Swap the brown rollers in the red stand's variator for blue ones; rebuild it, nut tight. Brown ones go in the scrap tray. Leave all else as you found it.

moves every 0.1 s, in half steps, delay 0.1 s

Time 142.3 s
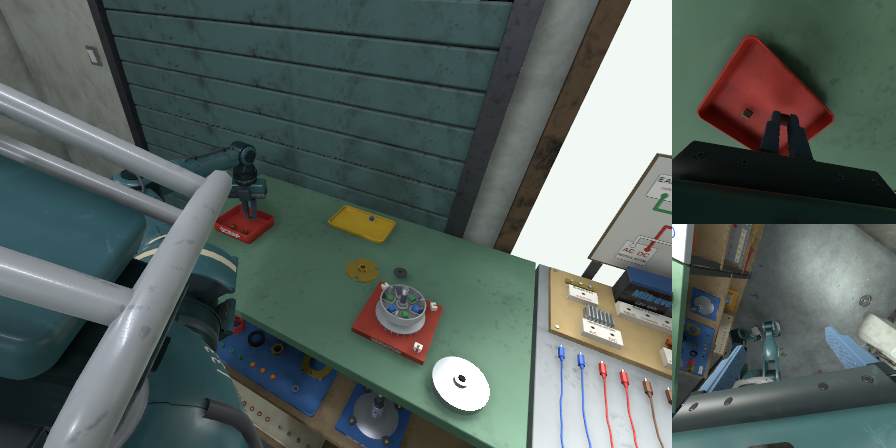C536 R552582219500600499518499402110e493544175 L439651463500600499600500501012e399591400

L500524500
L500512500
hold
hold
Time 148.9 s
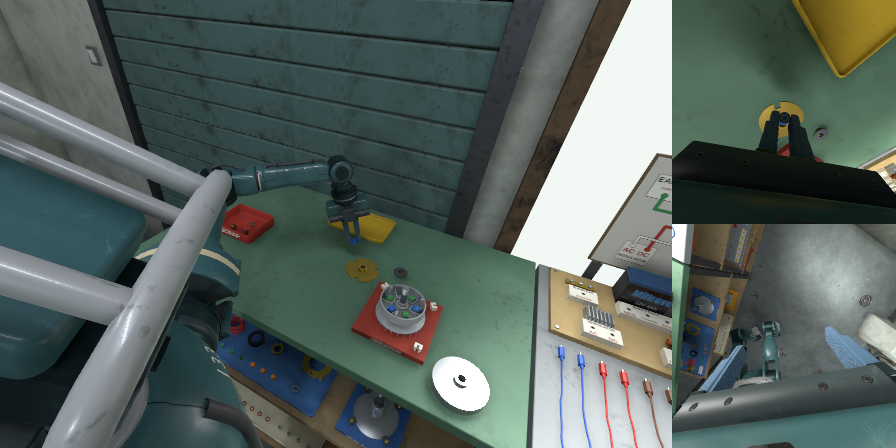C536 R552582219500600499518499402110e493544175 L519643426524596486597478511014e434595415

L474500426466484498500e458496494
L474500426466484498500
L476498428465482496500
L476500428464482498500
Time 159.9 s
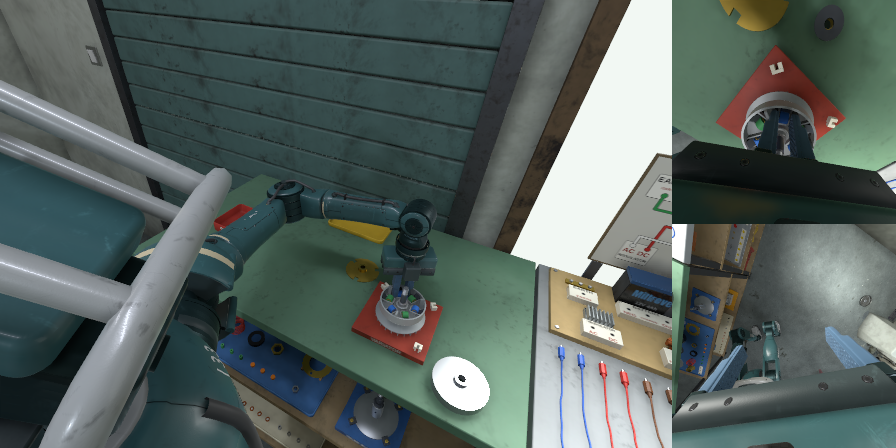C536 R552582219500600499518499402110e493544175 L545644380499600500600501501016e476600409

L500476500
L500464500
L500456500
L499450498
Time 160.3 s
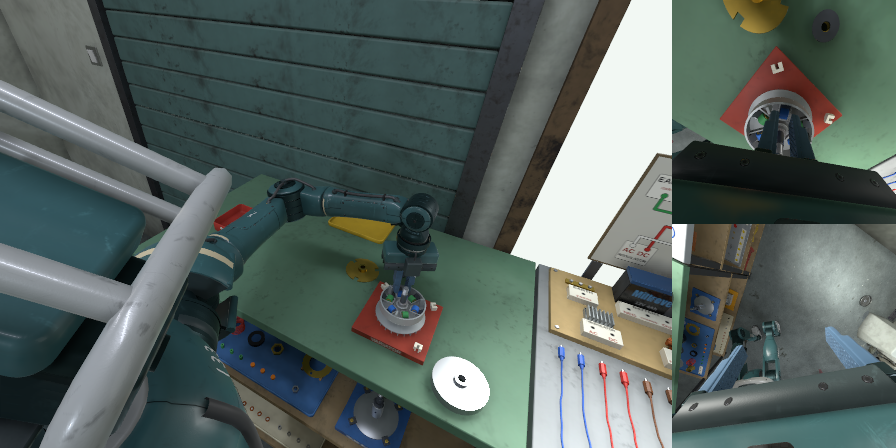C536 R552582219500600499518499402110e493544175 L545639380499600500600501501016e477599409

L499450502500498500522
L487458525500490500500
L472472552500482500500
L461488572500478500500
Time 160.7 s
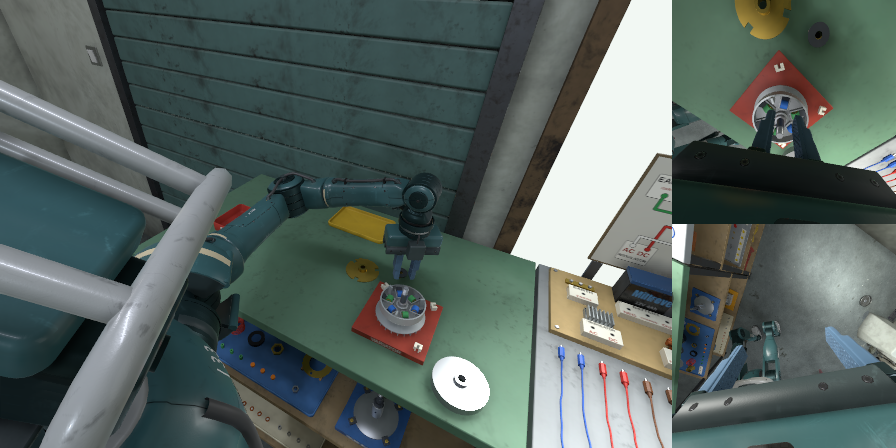C536 R552582219500600499518499402110e493544175 L543629382499600500600501504029e477596409

L457496580500476500500
L456500584500476500500
L456506582500476500500
L458526575500476500500
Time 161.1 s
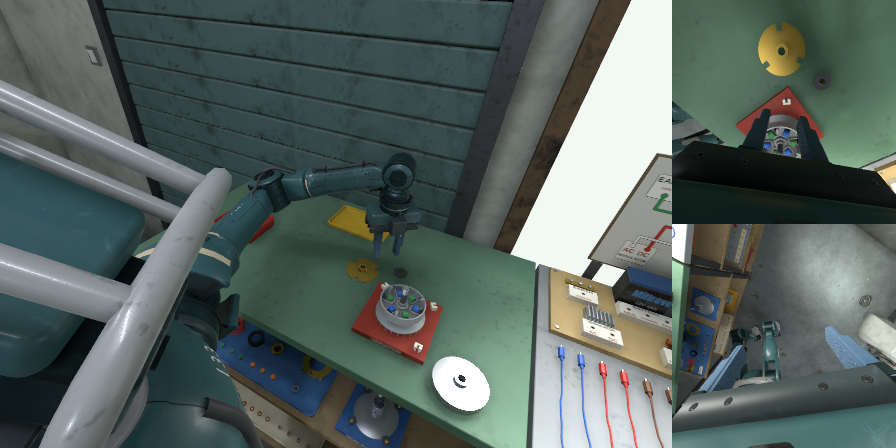C536 R552582219500600499518499402110e493544175 L535627399499600500598501521038e465596413

L465548565501476502500
L475570547501474502500
L483582532502476499500
L489580520502478499500
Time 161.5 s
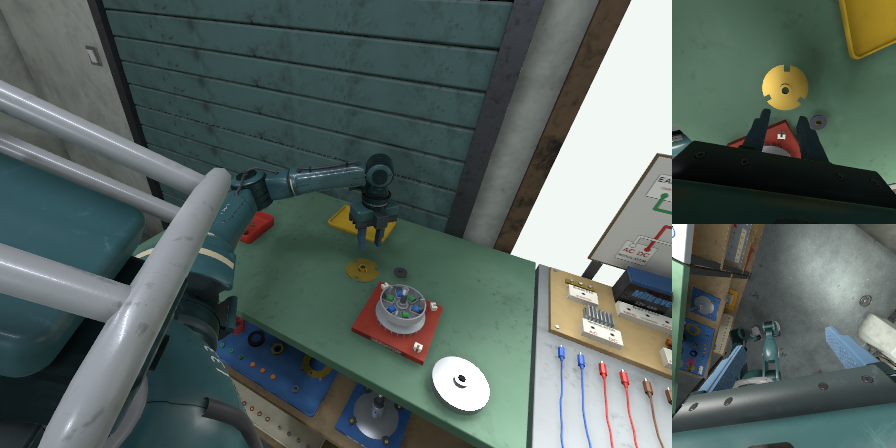C536 R552582219500600499518499402110e493544175 L528637413499600499592501539038e454597415

L495568510500482500500
L499546502500490500500
L500526500
hold
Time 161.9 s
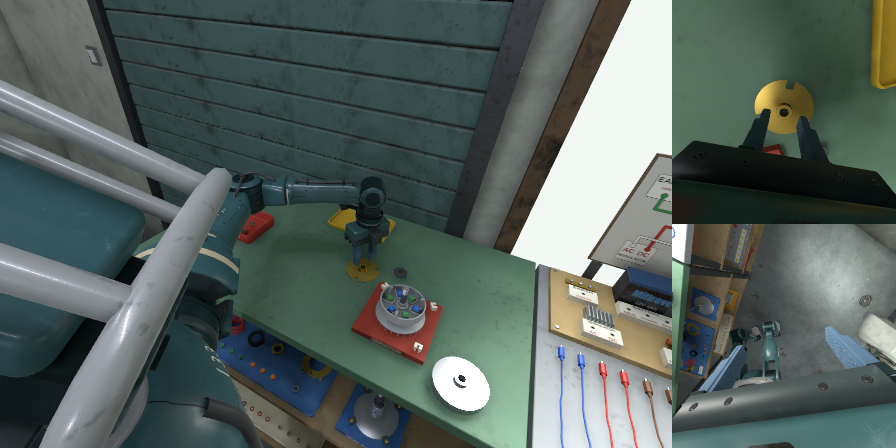C536 R552582219500600499518499402110e493544175 L526651416499600500586501551038e451600416

L500502500
hold
hold
L501512498
L501522498
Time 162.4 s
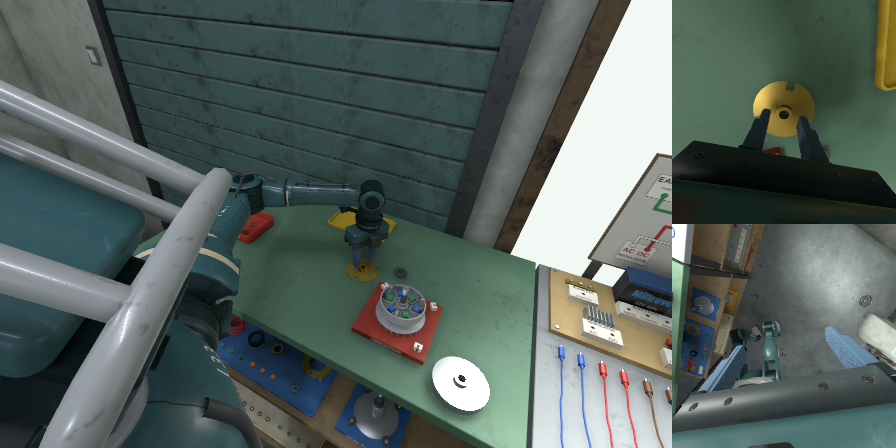C536 R552582219500600499518499402110e493544175 L526653416499600500586501551038e451600416

L502526499
L500522500
hold
hold
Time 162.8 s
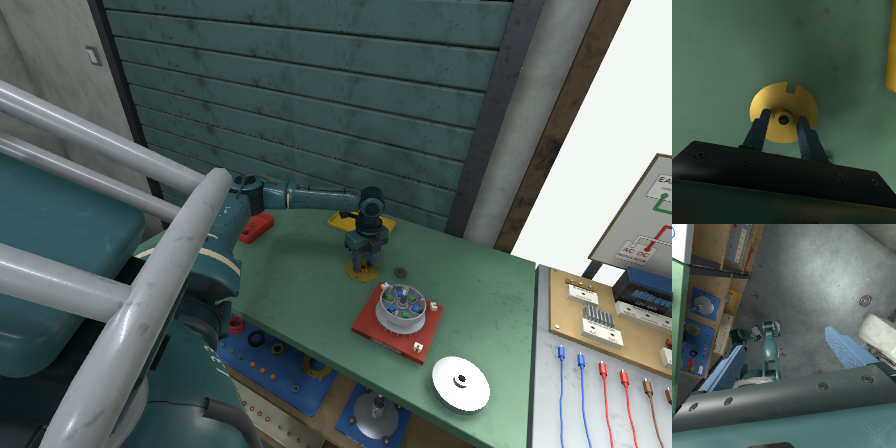C536 R552582219500600499518499402110e493544175 L526658415499600500586501551038e451601416

L500500500500500500462
hold
hold
hold
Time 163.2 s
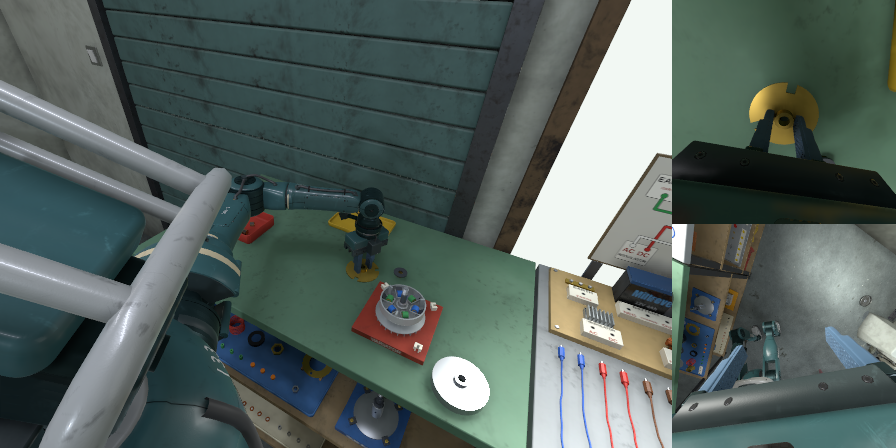C536 R552582219500600499518499402110e493544175 L526658415499600500586501551025e451601416

hold
hold
L500480500
L500458500
L500446500e499484502
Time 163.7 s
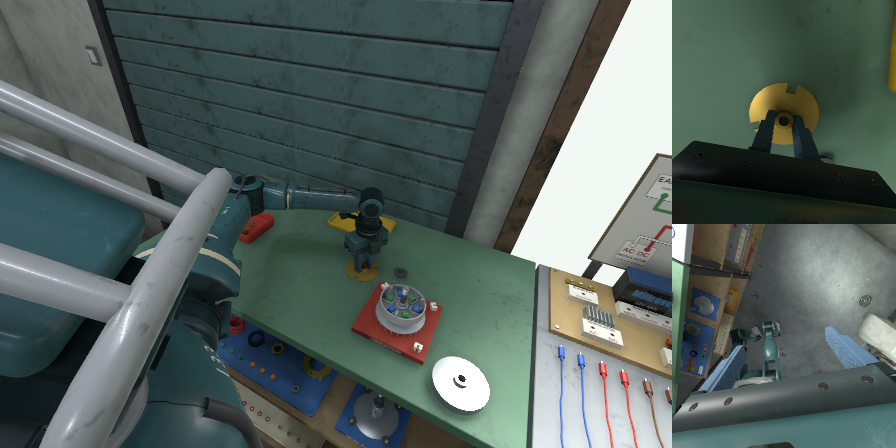C536 R552582219500600499518499402110e493544175 L526657415499600500586501551024e451601416

L500446500500502500500
L502452499500514500500
L501462498500526500500
L503462495500534500500
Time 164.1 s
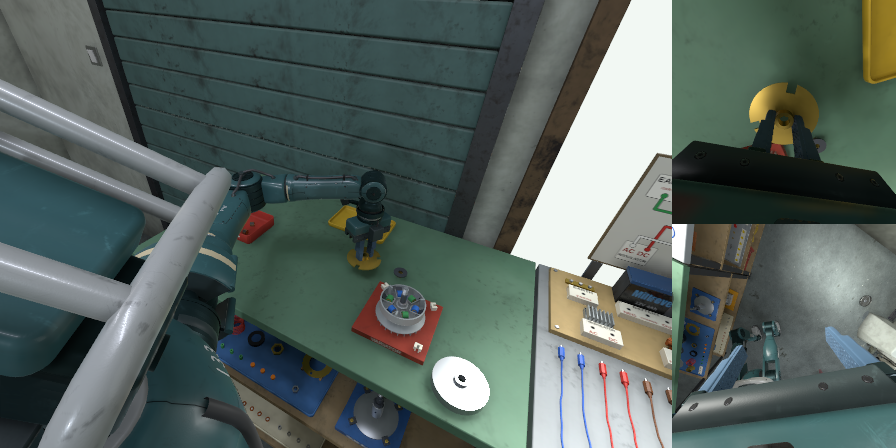C536 R552582219500600499518499402110e493544175 L526646415499600500588501547024e452598416

L504462493500538500500
L503462491500538500500
L505462488500538500500
L507464483500538500500
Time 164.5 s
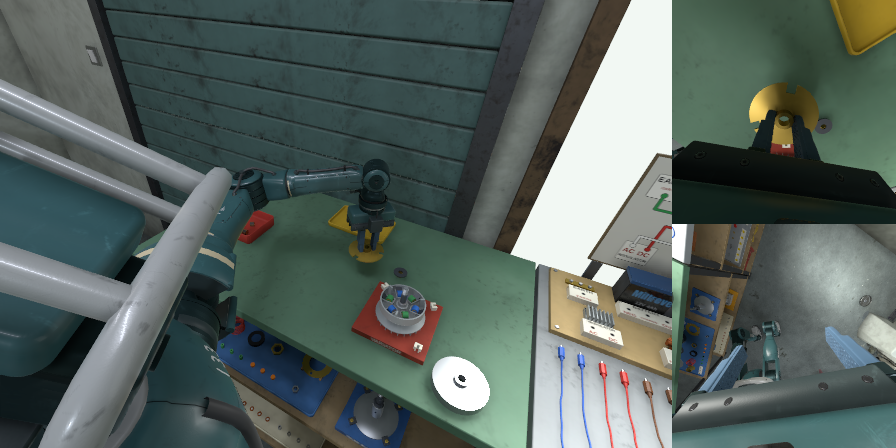C536 R552582219500600499518499402110e493544175 L527638414499600500598501521024e453597415

L509466481500538500500
L508470479500538500500
L510472476500538500500
L513474473500538500500
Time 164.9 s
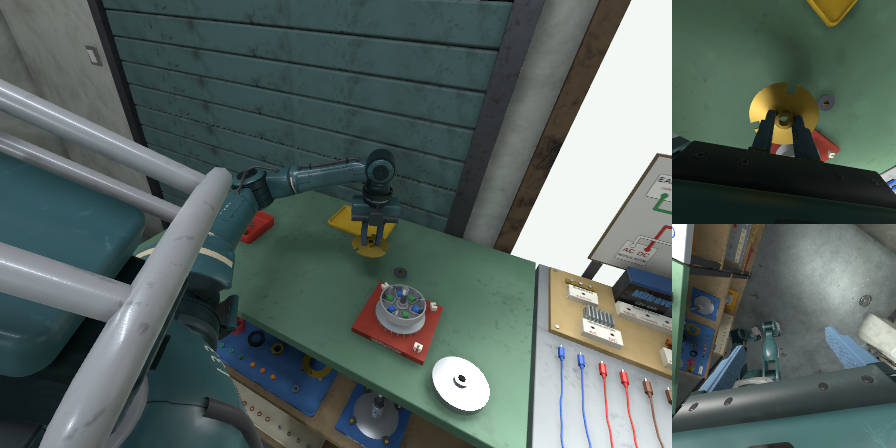C536 R552582219500600499518499402110e493544175 L528630410499600500600501492024e456596415

Re500502500 L514478471500538500500e522490496
L515482466500538500500e522490496
L515486466500538500500e522494496
L514492464500538500500
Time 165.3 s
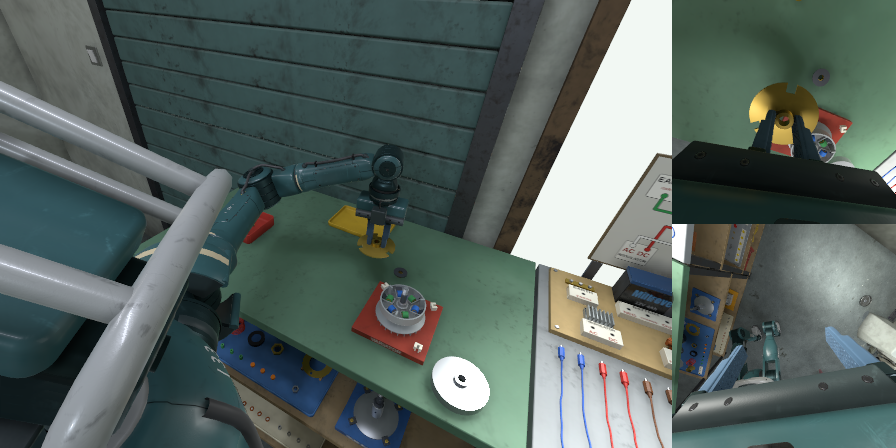C536 R552582219500600499518499402110e493544175 L531625403499600500593501464024e461594414

L516496464500538500500
L516500464498538501500
L516500464498538501500
L516498464500538500500
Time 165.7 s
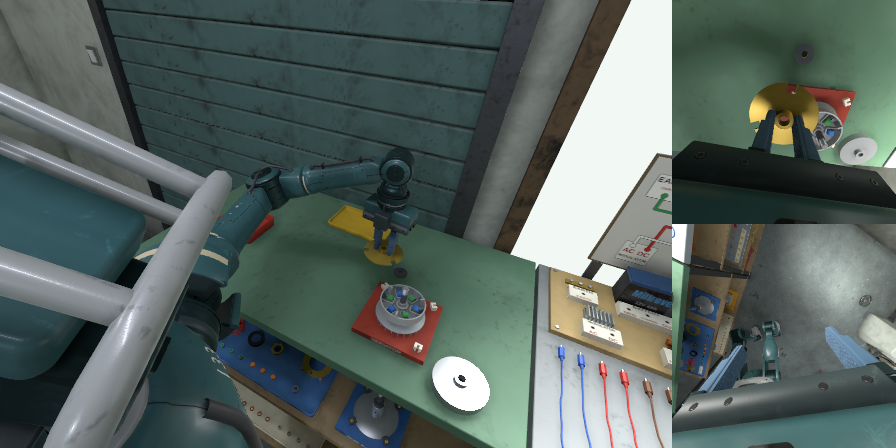C536 R552582219500600499518499402110e493544175 L535625396499600500579500438024e466594413

L514498464500538500500
L516498464500538500500
L517498466500538500500
L517500466500538500500
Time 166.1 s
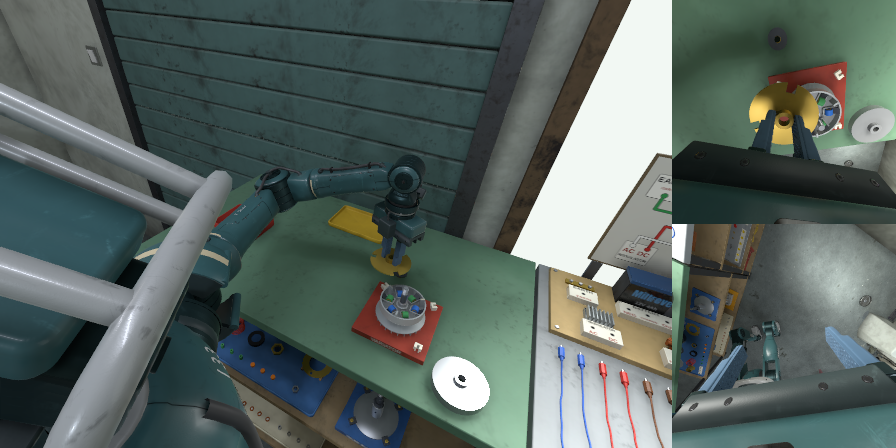C536 R552582219500600499518499402110e493544175 L538625388499600500557500418024e471594411

L516500464500538500500
L516498464500536500500e520496492
L514498464499538498500e520494492
Re500502500 L515502466499538498500e518488490
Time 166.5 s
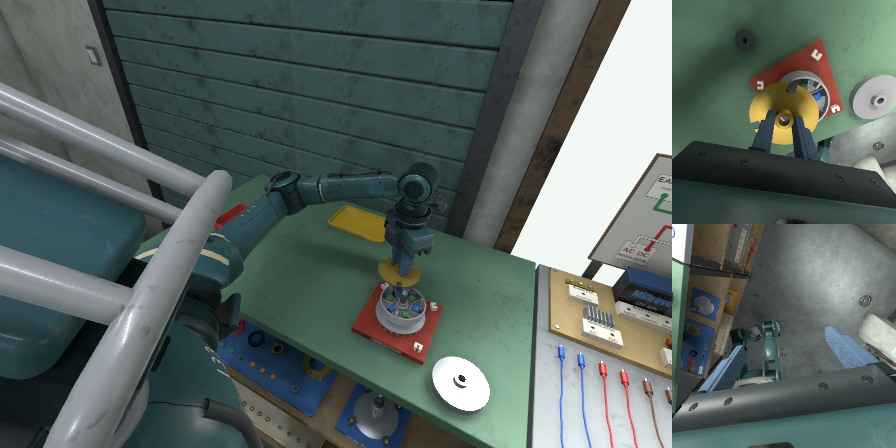C536 R552582219500600499518499402110e493544175 L541625380499600500532500405024e477594409

L514508469500536500500e520488490
L510508476500528500500e516492491
L506510486500520500500e509494495
L503506495500510500500e502500499
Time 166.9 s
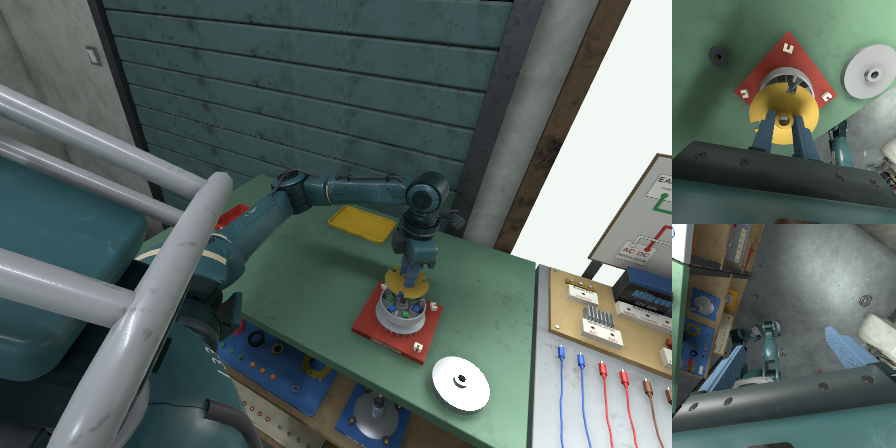C536 R552582219500600499518499402110e493545175 L544626373499600500506500400024e481592407

hold
L500500500
L500500500500500500500
hold
